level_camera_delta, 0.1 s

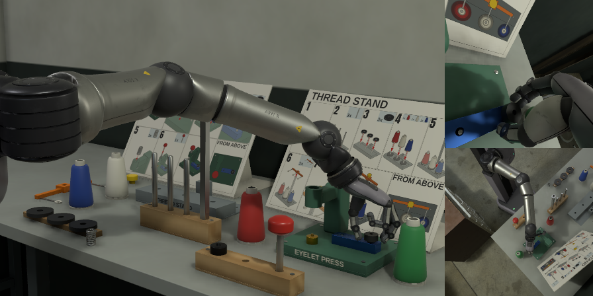R 274 408 1207, 0 100 0, 100 0 -9, 32, tips 13 18 104, 20 62 105, 5 62 106, -8 34 56. Base. Camera 461, 0 20 98, 100 -1 0

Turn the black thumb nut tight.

R500500499500475500501t500500500i500500500m500500500r500500500 B500500500
